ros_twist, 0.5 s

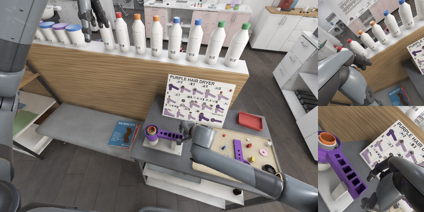R 488 -88 998, 3 2 -100, 97 22 3, 24, tips 17 18 123, 26 73 125, 6 44 75, -13 40 67. L 562 251 1471, 0 0 -100, -100 0 0, 96, tips 17 13 122, 29 -106 123, 6 -107 125, -18 -107 121. Base. Camera 128 8 1625, 66 7 -75, 10 -99 0

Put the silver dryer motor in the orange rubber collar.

right_twist: {linear: {x: -0.040, y: -0.218, z: -0.035}, angular: {x: -0.01, y: 0.00, z: -0.36}}
right_gripper: {position: 0.024}
right_thumb: {thumb_x: 0.000, thumb_y: 0.000, thumb_z: 0.000}
right_index: {index_x: 0.000, index_y: 0.000, index_z: 0.000}
right_middle: {middle_x: 0.000, middle_y: 0.000, middle_z: 0.000}
right_ring: {ring_x: 0.000, ring_y: 0.000, ring_z: 0.000}
left_twist: {linear: {x: 0.000, y: 0.000, z: 0.000}, angular: {x: 0.00, y: 0.00, z: 0.00}}
left_gripper: {position: 0.096}
left_thumb: {thumb_x: 0.000, thumb_y: 0.000, thumb_z: 0.000}
left_index: {index_x: 0.000, index_y: 0.000, index_z: 0.000}
left_middle: {middle_x: 0.000, middle_y: 0.000, middle_z: 0.000}
left_ring: {ring_x: 0.000, ring_y: 0.000, ring_z: 0.000}
cmd_vel: {linear: {x: 0.000, y: 0.000}, angular: {z: 0.000}}
